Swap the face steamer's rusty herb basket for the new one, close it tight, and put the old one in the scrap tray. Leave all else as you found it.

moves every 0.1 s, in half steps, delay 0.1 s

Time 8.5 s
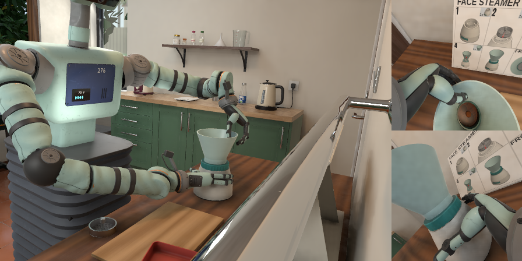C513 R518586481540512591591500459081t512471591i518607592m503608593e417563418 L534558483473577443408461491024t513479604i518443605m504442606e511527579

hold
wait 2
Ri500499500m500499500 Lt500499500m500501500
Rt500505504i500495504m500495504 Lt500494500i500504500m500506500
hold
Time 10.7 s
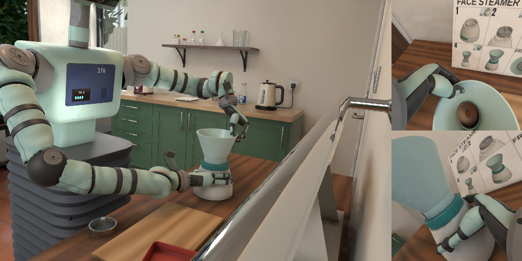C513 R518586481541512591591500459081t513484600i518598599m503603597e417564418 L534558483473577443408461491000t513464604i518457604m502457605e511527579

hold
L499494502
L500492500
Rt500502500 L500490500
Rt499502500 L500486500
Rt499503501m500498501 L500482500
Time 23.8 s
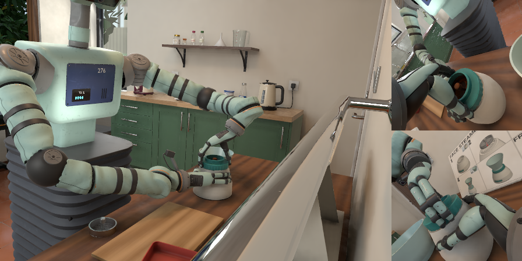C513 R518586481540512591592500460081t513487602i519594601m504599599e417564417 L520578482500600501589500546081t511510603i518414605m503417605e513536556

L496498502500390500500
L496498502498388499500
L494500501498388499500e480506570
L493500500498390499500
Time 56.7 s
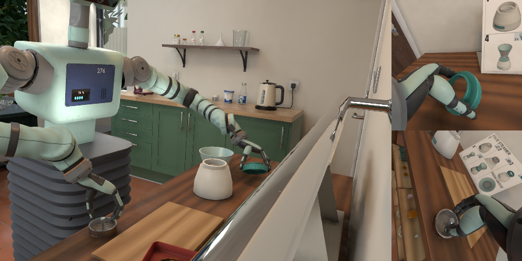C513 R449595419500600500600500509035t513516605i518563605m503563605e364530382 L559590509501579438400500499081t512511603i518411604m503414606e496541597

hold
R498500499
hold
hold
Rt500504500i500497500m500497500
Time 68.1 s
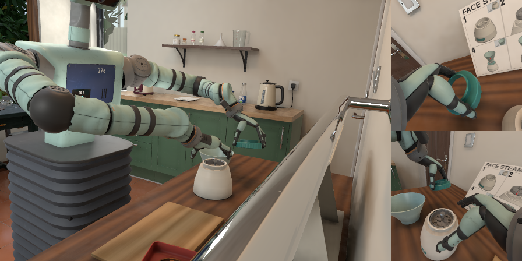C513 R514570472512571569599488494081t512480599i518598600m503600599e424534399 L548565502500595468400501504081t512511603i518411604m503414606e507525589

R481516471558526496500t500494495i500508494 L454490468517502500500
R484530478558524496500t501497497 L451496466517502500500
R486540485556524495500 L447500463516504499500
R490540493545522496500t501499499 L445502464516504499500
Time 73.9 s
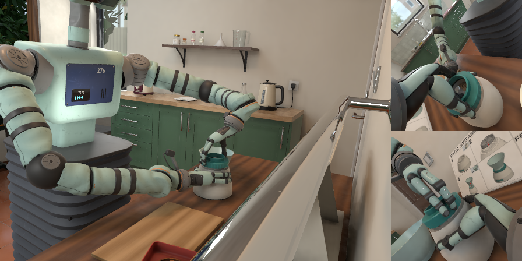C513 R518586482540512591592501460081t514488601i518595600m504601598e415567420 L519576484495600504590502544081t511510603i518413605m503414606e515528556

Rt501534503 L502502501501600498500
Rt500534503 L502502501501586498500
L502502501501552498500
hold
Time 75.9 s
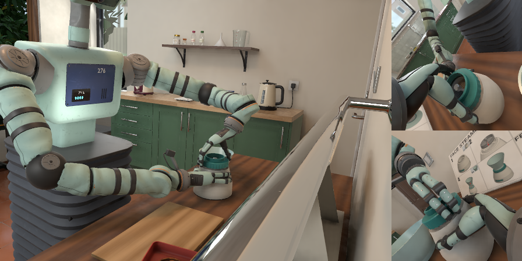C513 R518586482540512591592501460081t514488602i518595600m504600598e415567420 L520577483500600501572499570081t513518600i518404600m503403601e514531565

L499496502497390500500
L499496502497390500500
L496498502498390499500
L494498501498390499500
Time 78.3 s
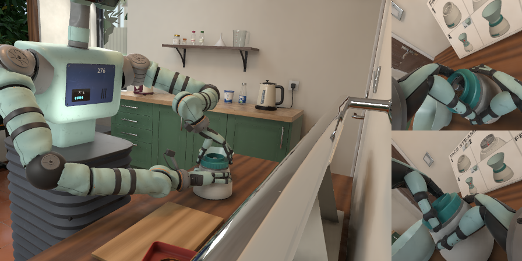C513 R518586482540512591592501460081t514487602i518595600m504600598e415567420 L520577483500600500400500495081t512512603i517408603m503412605e514533555

L496496499499570502500t500491503i501509503m501504501
L496498499499596502500t500491502m501505501
L496498499498608499500t501489503i501510503
L497500500498610499500i500509503
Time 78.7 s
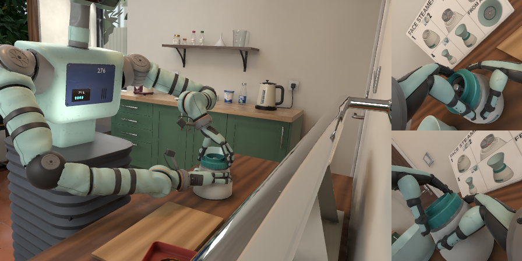C513 R518586482540512591592501460081t514487602i518595600m504600598e415567420 L519577483500600500417499556081t511511603i518410604m503412605e512534570

L496500499500612500500t503488503i500509503m501506501
L496500499499612502500t503486503i500510503
L497500500499610502500
L500500500499610502500
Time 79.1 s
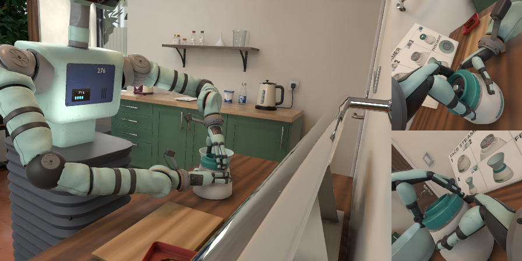C513 R518586482540512591592501460081t514487602i518595600m504600598e415567420 L519577483500600501476499597081t511511603i517410604m502413605e511529579

Rt497534503i499475505 L498500499499610502500t502484504i500510503
L497498498499610502500t500483503i500511503m501506500
L497498498500612503500t499481504
L497498498502612501500
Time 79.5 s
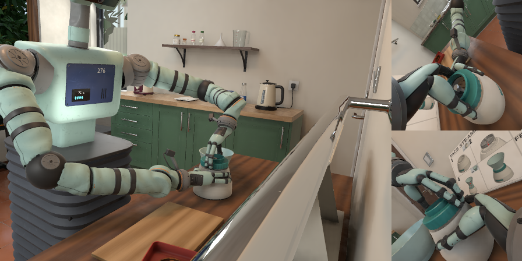C513 R518586482540512591592501460081t514487602i519595600m504600598e415567420 L519577483500600500564500577081t513512603i518411604m503414605e513529568

L497498498500610500500t499479504i500512503m501506501
L497498498500610500500t499477504
L497498498503602500500t499476504i499513503m501507501
L497498498503586500500t498475504i499514503
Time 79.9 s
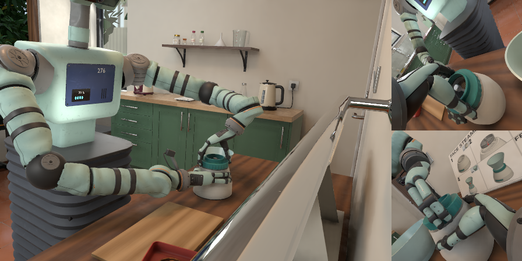C513 R518586482540512591592501460081t514487602i519595601m504600598e415567420 L519578483499600500600501507081t514512603i519412604m504414606e515528548

L497498498501552498500t498474503m500508500
Lt498473503i499515503m500509500
Lt497472503i499516503
Lt497471503i499517503m500510500
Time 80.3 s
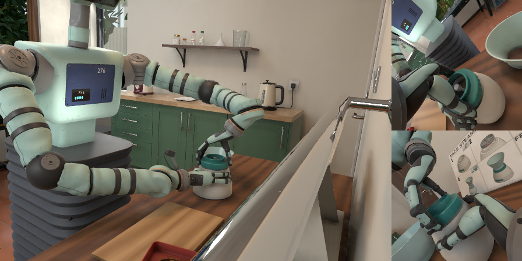C513 R518586482540512591592501460081t513487602i519595600m504600598e415567420 L519578483500600500599500485081t514511603i519412604m503414606e515527543

Lt498478503i499513503m500508500
L499498502t499493502i499504501m500503500
L499496504t500501500i500499500m500499500
Lt500501500i500499499m500499500
L499498502502498501500t500501500i500499499m500498500
Li500498499m500498500
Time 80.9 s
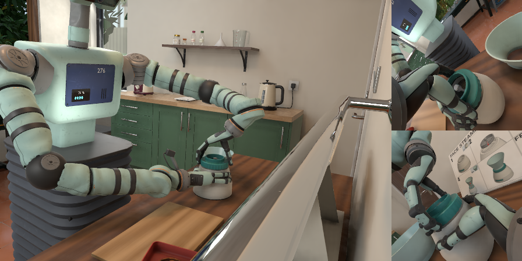C513 R518586482540512591592501460081t513487602i519595601m504600598e415567420 L519578484500600500599500485081t514513602i519410604m503412605e515527543

L499496502500496500500t500503499i500494497m500494498
L499496502500482500500t500507496i500491495m500492496
L498498503500462500500t499506496i499494496m500494496
L498498503500430500500t499502498i499498499
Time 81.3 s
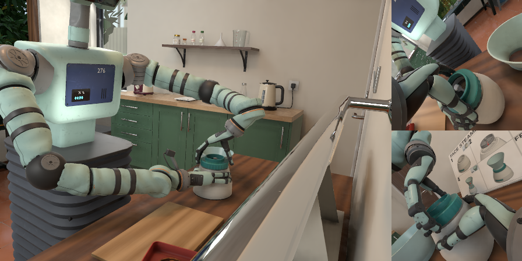C513 R518586482540512591592501460081t513487602i519595601m504600598e415567420 L520578484500600501600500495081t514519600i519403600m503405603e515528547

L499498502500404500500i499502501
L499498502498392499500
L499496502498390499500t500499500i500502501
L499496502497390500500
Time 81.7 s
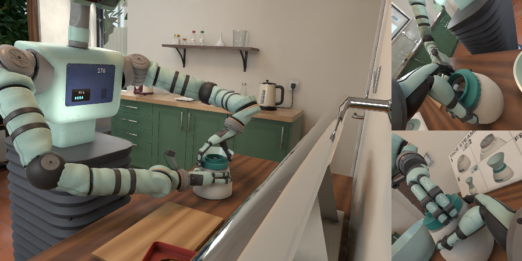C513 R518586482540512591592501460081t513487602i519595601m504600598e415567420 L520578484500600501578499562081t513519599i518404600m503404601e514530566

L499496502497390500500
L497496500498390499500
L497498500498390499500
L494498501497392500500
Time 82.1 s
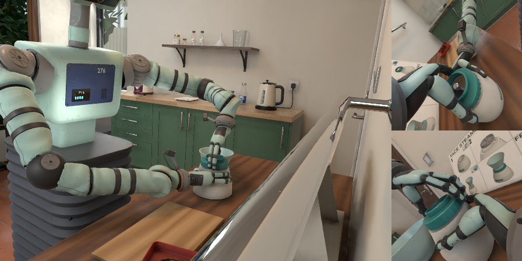C513 R518586482540512591592501460081t513487602i519595601m504600598e415567420 L520578484500600502507498600081t513518599i518404600m503404601e511526579

L494498501498390499500
L498496499500388497500
L500494497498388496500
L498494499498390496500
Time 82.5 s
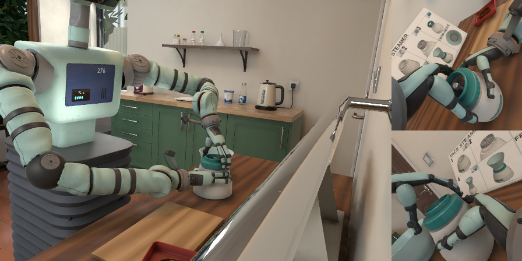C513 R518586482540512591592501460081t513487602i519595601m504600598e415567420 L519578484498600501431498572081t513518599i518404600m503404601e512530573

L498496499500392497500
L498496499502400497500
L498494499502414497500
L498494499502450497500
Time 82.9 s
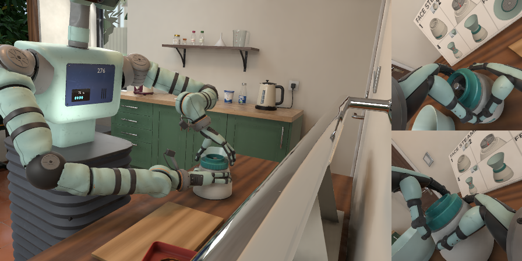C513 R518586482540512591592501460081t513487602i519595601m504600598e415567420 L519578484499600499400499503081t513518599i518404600m503404601e514532556

L498496499502482497500
hold
L499496502
hold
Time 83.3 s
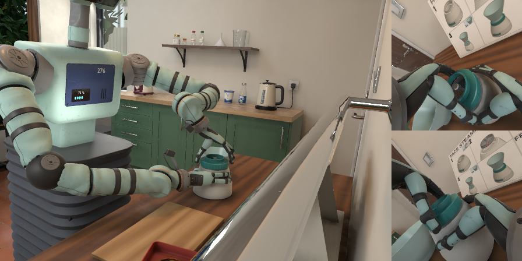C513 R518586482540512591592501460081t513487602i519595601m504600598e415567420 L520578484501600499401500488081t513518599i518404600m503404601e515531553

hold
Lt500496503i500504503m500504503
L499498502500502500500
Lt500495503i500506504m500505503
L497496500t500492503i500508503m500506502
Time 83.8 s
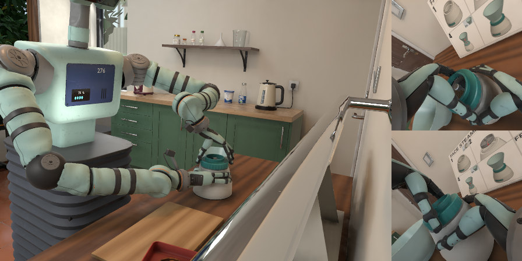C513 R518586482540512591592501460081t513487602i519595601m504600598e415567420 L520578484501600500401501489081t513515602i518407603m503407604e514531554

L497496498500502500500t500496501i500503501m500506501
Lt500497501m500505501
L496498499500502500500m500506501
L494498498500506500500t500493502i500506502m500503500
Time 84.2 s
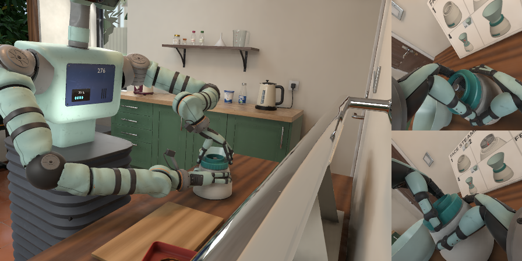C513 R518586482540512591592501460081t513487602i519595601m504600598e415567420 L520577484501600500401501490081t512513602i517409603m503413605e514531554

L494498498500518500500t500491502i500507502
L494496498499536502500
L496498499500568503500t501493502
L494500501502596501500
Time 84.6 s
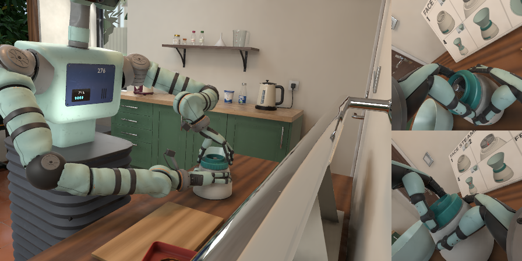C513 R518586482540512591592501460081t513487602i519595601m504600598e415567420 L520577483500600500402500518081t512511603i516409603m503413605e513534561

L494500501500610500500
L494500501499612502500
L494500501499612502500
L496500502499612502500
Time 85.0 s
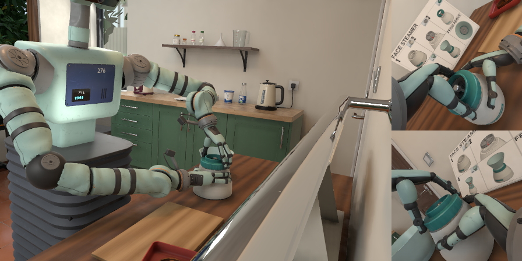C513 R518586482540512591592501460081t513487602i519595601m504600598e415567420 L519578483500600501447499585081t512512602i516410604m503413605e511530577

L498500503499612502500
L499500502499610502500
L500498500499610502500
L498498499500608503500
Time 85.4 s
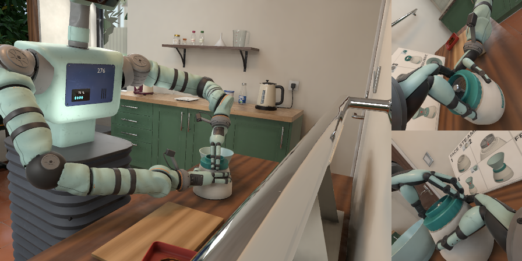C513 R518586482540512591592501460081t513487602i519595601m504600598e415567420 L519578483501600500517500599081t513512602i517410604m503413605e511526578

L498498499500596503500t499491503i501505502m500502501
L498498499500580500500
L497498500500568500500t497490503
L497498500500560500500t494489503
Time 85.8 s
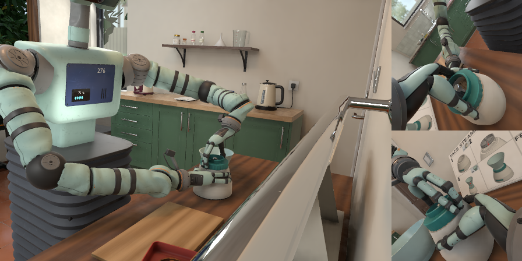C513 R518586482540512591592501460081t513487602i519595601m504600598e415567420 L519578483500600499578501563081t517513602i517410604m503414606e514529564

L498500499501554498500t491488503i502506502m501502500
L498500499501550498500t489487503i502506502
L498500499502548501500t488486502i502508502m502503500
L497500498502546501500t487485502m502504500
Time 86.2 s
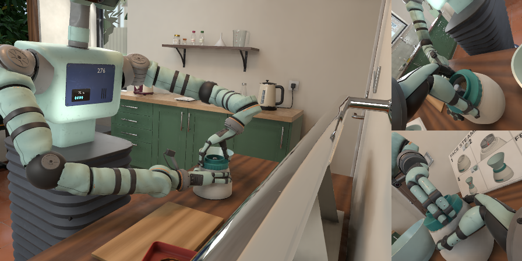C513 R518586482540512591592501460081t513487602i519595601m504600598e415567420 L520577484500600500594500535081t517512603i517411604m503413605e515529557

L496500499501542498500t492485503i501509503m502505501
L496500502501540498500t495484503i501509503
L496500502500538500500
L496502502500534500500t492482502i502512503m502506500
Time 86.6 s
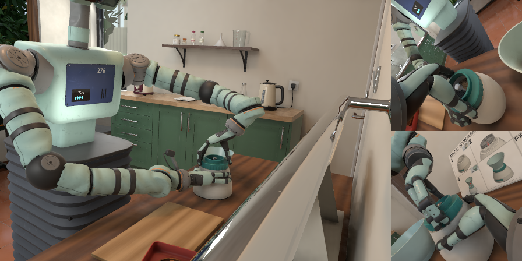C513 R518586482540512591591501460081t513487602i519594601m504600598e415567421 L519577483500600500600500504081t516511603i516410604m503414606e515528547

L499502502500532500500t489480503i503513504
L498502499501532498500t487479502m501506500
L498502499501522498500t486478502i502514503m502507500
Lt493478503i502515504
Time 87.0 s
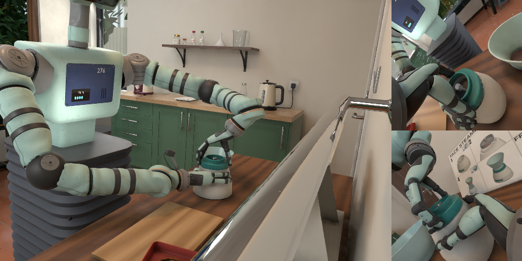C513 R518586482540512591591501459081t513487602i519594601m504600598e415567421 L519577483500600500599500487081t511510603i517411604m503415605e515527543

Lt495477503i502516504m502508501
hold
L498502503500506500500t495475502i502518504
L498502503500512500500t495474502m502509500
L499502504500520500500t495472502i502519504
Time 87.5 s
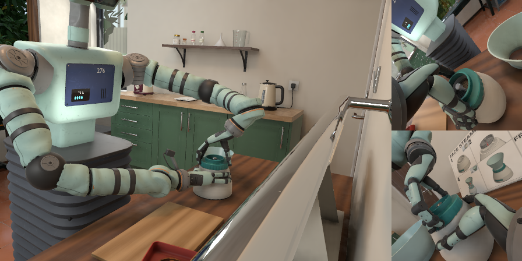C513 R518586482540512591591501459081t514487602i519594601m504600598e415567421 L519577483500600500599500486081t512510603i517411604m503415606e515527543

L499502504500524500500
L499504504500524500500t492470502i502520504m503509500
L499504504500524500500t491469502i502521504
L501504506501526498500t490467501i502522504m504509500
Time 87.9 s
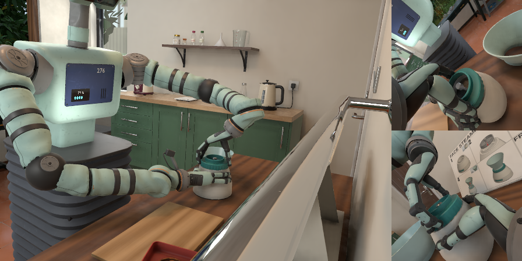C513 R518586482541512591591501459081t514487602i519594601m504600598e415568422 L519577483500600500597500475081t515509603i516411604m501416606e515526540

L501504506501526498500t489466501m504510500
L501504506502526501500t487465500i503523504
L501504506502520501500t486463500i504524504m505511500
Lt494464500i504525504
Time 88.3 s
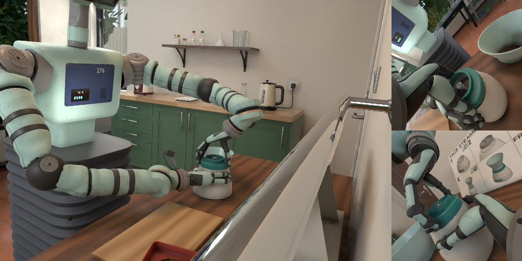C513 R518586482541512590591501458081t514487602i519594601m504599598e414569422 L519577482499600500592501461080t508507604i515412604m501417606e514525537

hold
Lt498463500i503527504m504511500
Lt499472502i501520504m502509500
Lt499491502i501507502m501503500
Lt500501500i500499500m500499500
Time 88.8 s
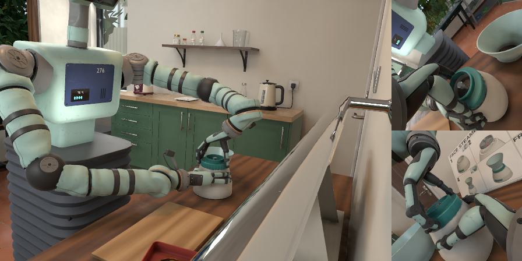C513 R518586482541512590591500458081t515487602i519594601m504599598e414569423 L519577482499600500592501461080t508507603i516412604m501417606e514525537

Lm501498500
Lt499500500i501499500m501498500
Lt500501500i501499500m501498500
Ri498477505m500488503 L500498503500498500500t501503499i502497498m501494499
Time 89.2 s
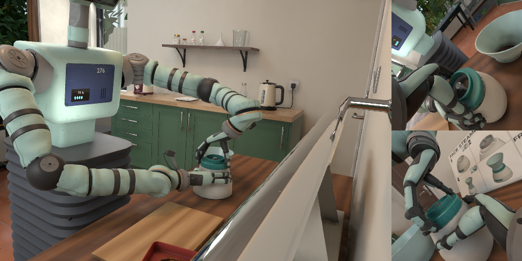C513 R518586482541512590591501459081t515487602i519594601m504599598e414568422 L519578483499600500591501459081t507510603i515409603m500414605e514525537

L500478503500480500500t504509496i503492495m502489496
L499458502500462500500t505509496i503492494m502490496
L499456502500460500500t504505498i502497498m502495497
L499466502500468500500t502499500i500501501
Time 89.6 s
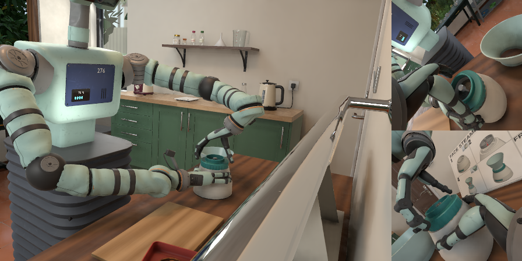C513 R518586482541512591591501459081t515487602i519594601m505599598e414568422 L519572483500600500597500477081t511519599i518402598m502403602e516522542

L499478502500480500500i500503502
L498486499500488500500t501499500
L498492499
L497494500500498500500
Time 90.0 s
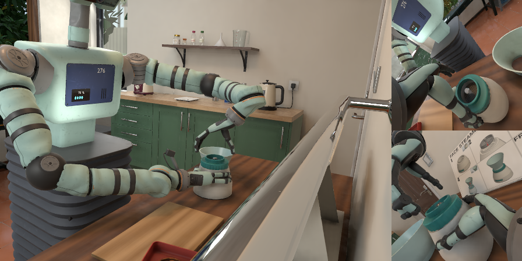C513 R518586482541512591591501459081t515487602i519594601m505599598e414568422 L519568483500600500600500490081t513517600i518404600m503403601e516521545

Rt495535503
hold
hold
L501496506500486500500t500495503i500504503m500505503
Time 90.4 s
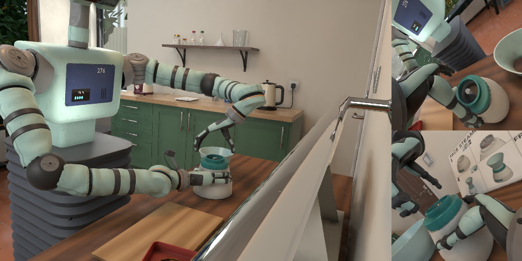C513 R518586482541512591591501459081t514487602i519594601m505599598e414568422 L519568483500600500600500491081t513518600i518404600m503403601e516520545

L505496514500472500500t500490505i500509505m500511504
L508494523500458500500t500488504i500512504m500512503
L510490527500446500500t500486503i500513503m500511502
L510490530499440502500t500491501i500510501m500511501
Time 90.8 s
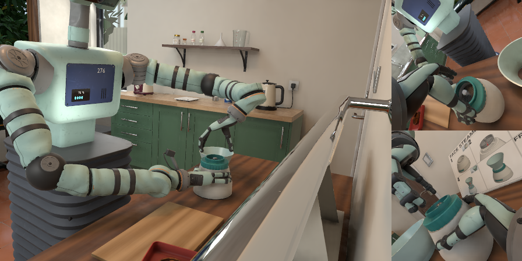C513 R518586482541512591591501459081t514487602i519594601m505599598e414568422 L521567487500600501599500516081t513508604i518415605m503414605e517521552

L513492530499440502500t500496500i500511500m500512500
L511492528500440500500t500497500i500512500m500511500
L510490530500440500500t500492500i500511500m500512500
L510490530499442502500t500488500i500510500m500511500
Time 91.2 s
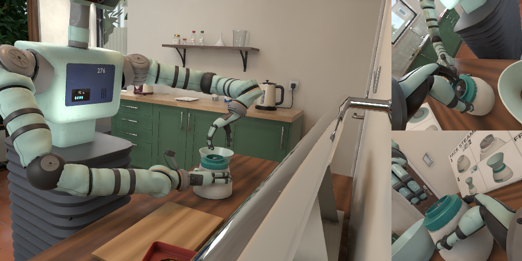C513 R518586482541512591591501459081t514487602i519594601m505599598e414568421 L524565494500600500578500563056t513498605i518431605m503430606e514520572

L511490528499442502500t500489500i500505500m500505500
L510490530500440500500t500490500i500504500m500504500
L509490529500440500500t500492499i500507499m500505499
L510492527500440500500t500500499i500501500m500501500
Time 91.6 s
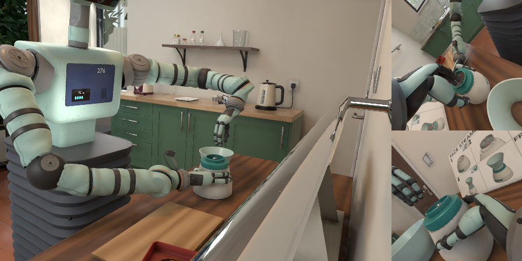C513 R518586482541512591591501459081t514487602i519594601m505599598e415568421 L526564500500600500547500588038t513487605i518437605m503437606e511517583

L511490528500440500500t500499500i500501500m500500499
L510490530500442500500i500498500m500499500
L509492529500442500500i500499500
Rt494535503i499477505 L510492527498440499500t500499500
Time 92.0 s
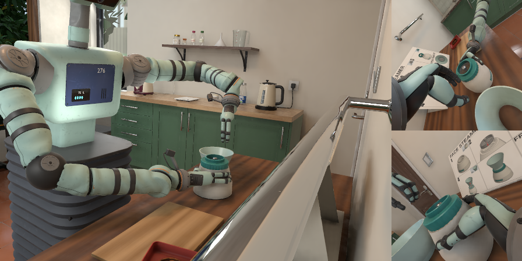C513 R518586482541512591591501459081t514487602i519594601m505599598e415568421 L529562506500600500503500600035t513485604i518438605m503438605e505510595

L510494527500440500500
L510496527500440500500
L510496527500440500500
L510498527498442503500
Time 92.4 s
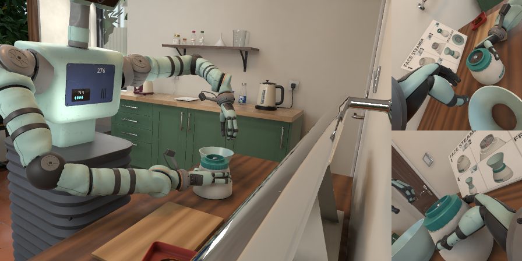C513 R518586482541512591591501459081t514487602i519594601m505599598e415568421 L532562513500600500453500589034t513484604i518438605m503438605e499502602

L510500527496442505500
L510504527490444510500
L511506528482444517500
L510506527480446520500
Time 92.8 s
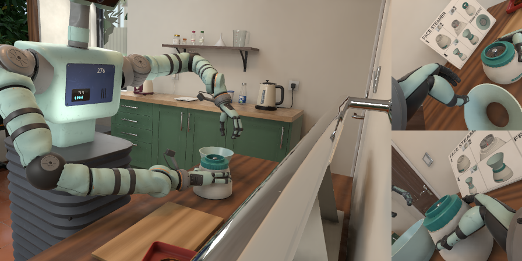C513 R518586482541512591591501459081t514487602i519594601m505599598e415568421 L534563519493599490421500561034t513484604i518438605m503438605e495499605

L510508527482448521500
L511510526480448520500
L509510524480446520500
L508512526481446518500
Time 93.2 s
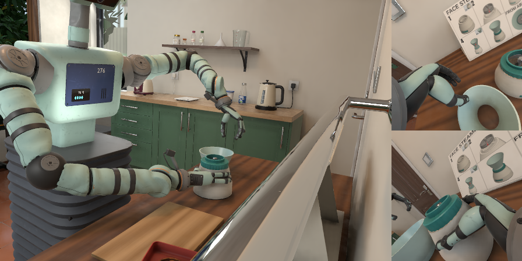C513 R518586482541512591591501459081t514487602i519594601m505599598e415568421 L536565524485594471404493525034t513484604i518438605m503438605e492497607

L507514528481446518500
L507514525480446520500
L507516525480448520500
L508516526480448520500
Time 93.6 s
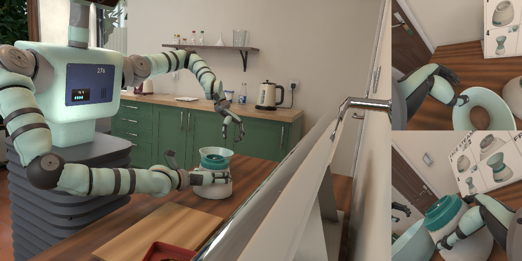C513 R518586482541512591591501459081t514487602i519594601m505599598e415568421 L538569529487586451403479488034t513484604i518438605m503438605e491496609

L507514525483448520500
L505512521485456516500
L502508514489468512500
L500504510492480507500
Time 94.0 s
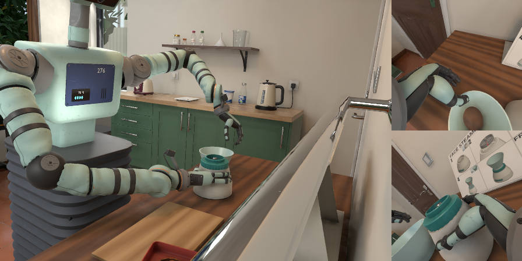C513 R518586482541512591591501459081t514487602i519594601m505599598e415568421 L540572534495579438415464461034t513484604i518438605m503438605e490496609

L499500504496488505500
L499498502499494502500
hold
L497498500500500500500
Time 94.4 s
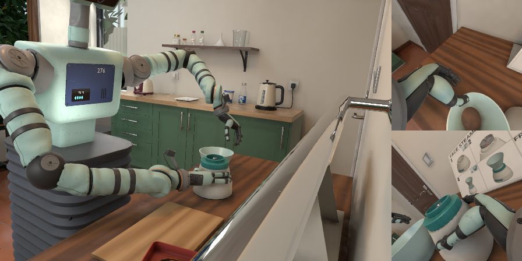C513 R518586482541512591591501459081t514487602i519594601m505599598e415568421 L540572534497577437418462457034t513484604i518438605m503438605e490496610

hold
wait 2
L493516490t500495500i500505500m500505500
L489536482500502500500e520532490
L489540484t500498500i500501500m500501500
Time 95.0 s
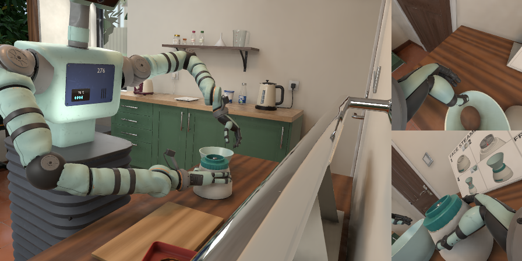C513 R518586482541512591591501459081t514487602i519594601m505599598e415567421 L539577533496577437418461457028t513481604i518441605m503441605e492499609

L488534489t500491498i500505499m500502499
L486532492t500499500i500501500m500501500
L486528495t500495499i500504499m500502500
L491516498t501489497i500508498m500505499
